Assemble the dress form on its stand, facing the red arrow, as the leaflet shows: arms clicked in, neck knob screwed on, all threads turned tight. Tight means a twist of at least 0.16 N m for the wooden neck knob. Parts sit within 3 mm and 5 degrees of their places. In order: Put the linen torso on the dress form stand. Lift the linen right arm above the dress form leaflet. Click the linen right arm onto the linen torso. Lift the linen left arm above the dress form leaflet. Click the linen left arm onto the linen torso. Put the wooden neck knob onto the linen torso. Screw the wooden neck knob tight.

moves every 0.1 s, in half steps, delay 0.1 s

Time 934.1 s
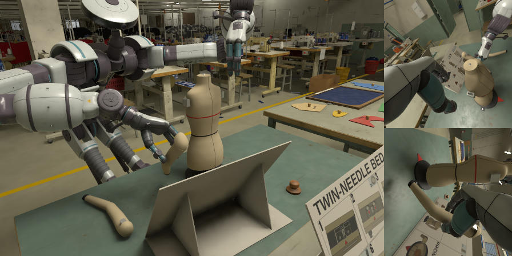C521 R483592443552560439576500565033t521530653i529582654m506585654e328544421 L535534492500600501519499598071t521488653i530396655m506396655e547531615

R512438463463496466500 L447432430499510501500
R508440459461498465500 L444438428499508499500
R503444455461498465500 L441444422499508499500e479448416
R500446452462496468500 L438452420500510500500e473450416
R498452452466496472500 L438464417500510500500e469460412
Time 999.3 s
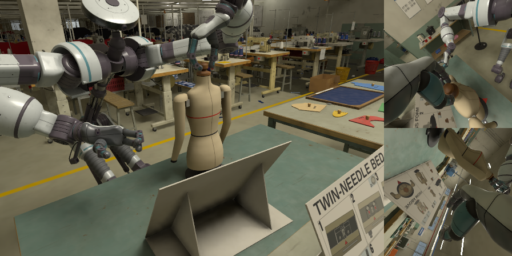C521 R450578420554497416584499554071t522512653i530603654m506603654e299522439 L511532489501600502577498564038t521471653i530412654m505414654e545516607

L500496500496404502500e494444587
L499502499497408500500
L499498499496412499500
L499498499496414499500
L500498500497414500500e474428514
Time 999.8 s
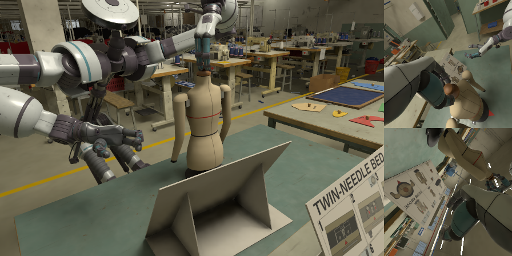C521 R450578420554497416584499554071t522512653i530603654m506603654e299522439 L511532489500600501502499600038t521471653i530413655m505413655e541501622

L500498500499414499500
L499498499499410499500e472436472
L497500497499406499500
L499500499500400497500
L499498499501396499500e449424419
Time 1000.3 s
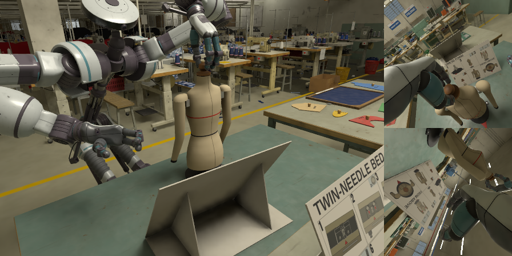C521 R450578420554497416584499554071t522512653i530603654m506603654e299522439 L511532489498600500428499570038t521471653i530413655m505413655e533484614

L497498497501394499500
L499498499503392497500e443440399
L499500499503400497500
L499500499503412497500e453470417
L500500500504438498500
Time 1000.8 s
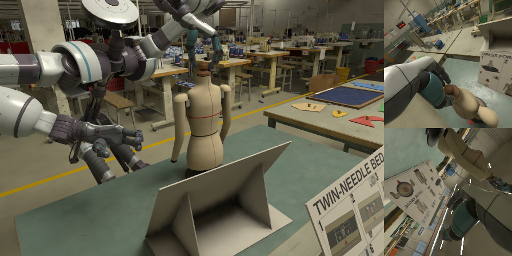C521 R450578420554497416584499554071t522512653i530603654m506603654e299522439 L511532489499600499401499484038t521471653i530413655m505413655e521471591

L500498500504470498500
hold
hold
L500500500500500500500
Lt501496500i500505500m500504500
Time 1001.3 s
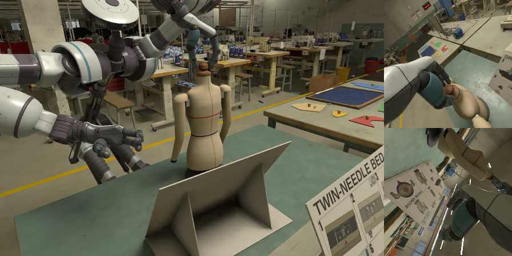C521 R450578420554497416584499554071t522512653i530603654m506603654e299522439 L511531489500600500407500464038t521471653i530413655m505413655e519470587

L500502500t501494500i500506500m500505500
Li500506500m500505500
L500502500500502500500t500499500i500505500m500505500
L500500500500504500500t501489497i500509497m500503498
L500502500500506500500t502476493i500516494m501506497
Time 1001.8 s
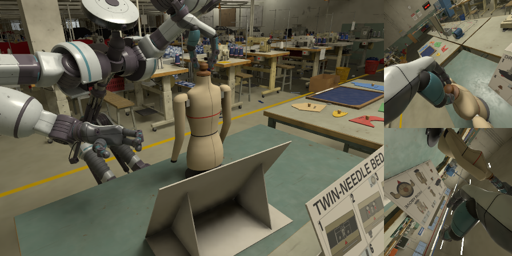C521 R450578420554497416584499554071t522512653i530603654m506603654e299522439 L511532489500600500406500465028t522467653i530419655m505420655e519470588

L500502500500518500500t503469490i500520493m501507497
L500500500500538500500
L501500501500564500500t503469490i499522493m500508498e528512558
L503500503499588501500t503471490
L503500503499602501500t503473491i499521493m500507497e551542595
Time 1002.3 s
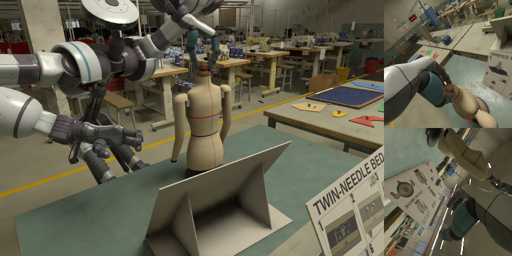C521 R450578420554497416584499554071t522512653i530603654m506603654e299522439 L511532488500600501400500500023t522464653i530419655m506422654e525473598

L503500503497606500500t502476492i499518494m500505497
L501500501497604500500t502479494i499516495m500504498e551568592
L501500501499602501500t502481495i499515496
L501500501499598501500t501482495m501503499e541578562
L503500500499594501500t501483495i500515496
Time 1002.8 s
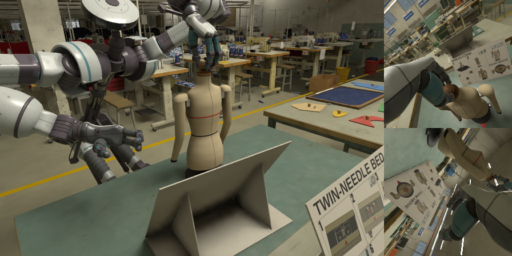C521 R450578420554497416584499554071t522512653i530603654m506603654e299522439 L511532489501600501441500581024t522465653i530419655m505422653e537490619

L503500500499590501500
L503500500500588503500t501484496i499514496m500503499e526570507
L503500500500586503500
L501500499500586503500
L501502499500590503500e514562448
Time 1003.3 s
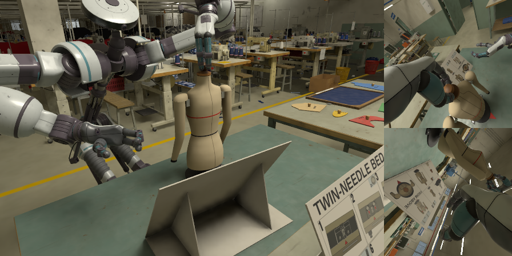C521 R450578420554497416584499554071t522512653i530603654m506603654e299522439 L511532489501600500518500598024t522465653i530419655m506422653e544509619

L501502499501594501500
L500502500503600503500
L499502499503606503500e493542394
L500502497503608500500
L499502499503604500500e476512386
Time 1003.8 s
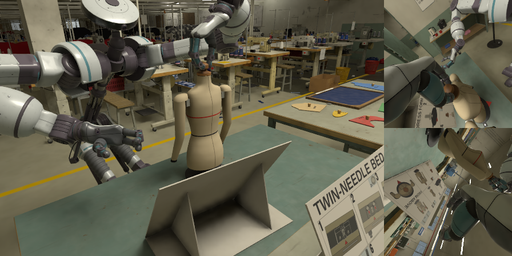C521 R450578420554497416584499554071t522512653i530603654m506603654e299521439 L511531489500600499588500547024t522465653i529419655m506422653e544521597

L499502499503594500500
L499502499504576498500e473494419
L500502500504544498500
hold
hold
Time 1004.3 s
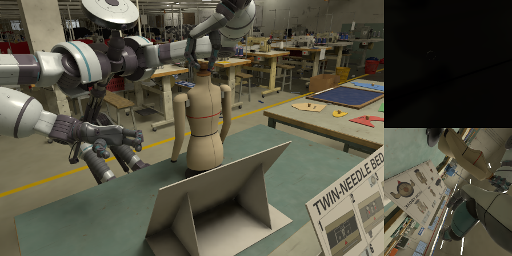C521 R450578419554497416584499554071t522512653i530603654m506603654e299522439 L511532488500600499599500485024t522465653i529419655m506422653e539521581

hold
hold
Lt501486496i500512496m500502499
Lt500494499i500505499m500501500e500488508
L500500500500496500500t500501500i500499500m500499500e501478511
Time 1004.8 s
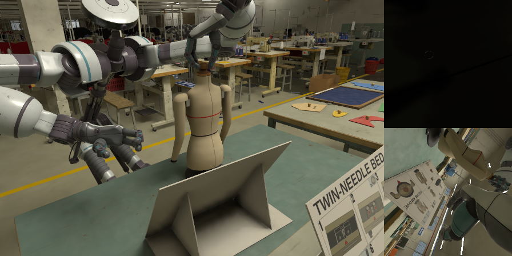C521 R450578420554497416584499554071t522512653i530603654m506603654e299522439 L511532489500600500599500485024t522465653i530419655m505422653e539521580

L500500500500490500500e502474521
L499502501500472500500i500499500m500499500e509482535
L501500501500448500500t500501500m500499500
L503500503500422500500t501501500i500498500m500498500
L501496501499404501500t501505500i500494500m500495500
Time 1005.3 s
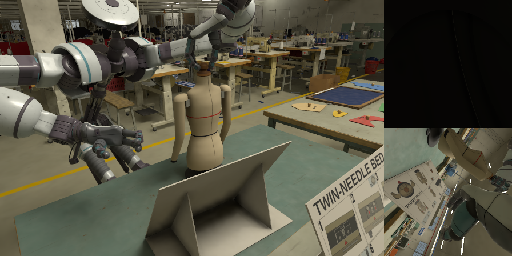C521 R450579419554497416584499554071t522512653i530603654m506603654e299522439 L511532488501600501599499513029t521467653i530417655m505420654e542517592

L500498503497394500500t500504500i500495499m500495500
L499498501497392500500t500502500i500497499m500496501
L499496501496398502500i500501500e502458599
L499498499496404502500
L499496499494408500500m500499500e485436567
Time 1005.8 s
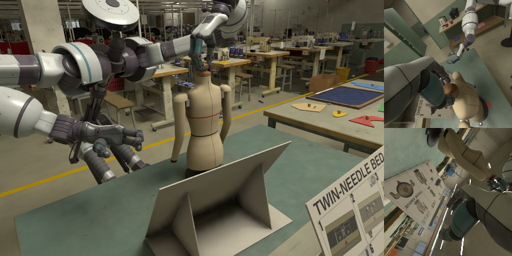C521 R450578420554497416584499554071t522512653i530603654m506603654e299522439 L511532489500600502549498587038t522471653i530412655m505414654e543508617

L499500499497412500500
L500496500497414500500
L500498500497414500500e470424516
L500498500499414499500e477444490
L497498500500410497500e494486456
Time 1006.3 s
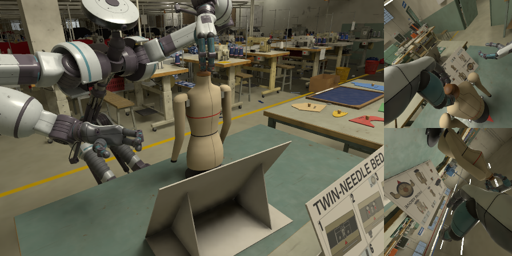C521 R450578420554497416584499554071t522512653i530603654m506603654e299522439 L511532489499600501471499596037t522471653i530413655m505413654e537491623

L497502497499406499500e495494434
L501502496499400499500
L500498497500396497500
L496498499503394497500e450434403
L494496497503392497500
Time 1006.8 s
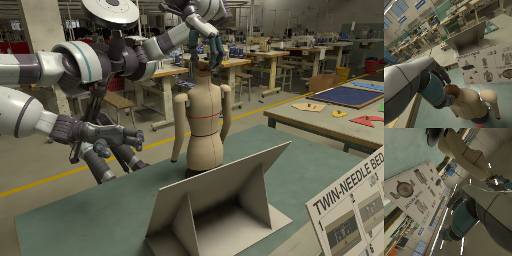C521 R450578420554497416584499554071t522512653i530603654m506603654e299522439 L511532489498600499408499538037t522471653i530413655m505413654e531482603

L497498497503398497500e440442408
L500500497503412497500e447454422
L500498500503438497500
L499498501501470499500
hold
